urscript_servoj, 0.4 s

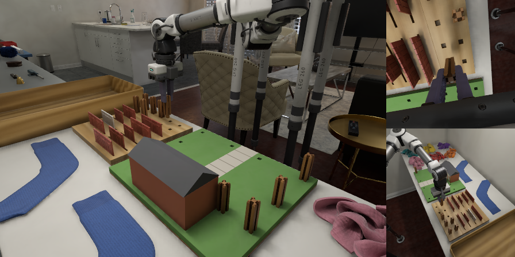R joints -43 108 94 128 78 75 12, 592 -136 128, 0 -1 -100, -100 9 -1, 17. Torso joints 601. Base. Camera 1141 482 406, -67 -60 -43, -67 74 0
servoj([-0.7570, 1.8862, 1.6362, 2.2420, 1.3627, 1.3165, 0.2073])
rq_move(215)
set_torso([0.601])
set_base([0.000, 0.000, 0.0000])

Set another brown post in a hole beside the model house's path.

servoj([-1.0756, 1.8805, 1.6133, 2.3344, 1.3721, 1.3226, 0.4286])
rq_move(255)
set_base([0.000, 0.000, -0.0001])
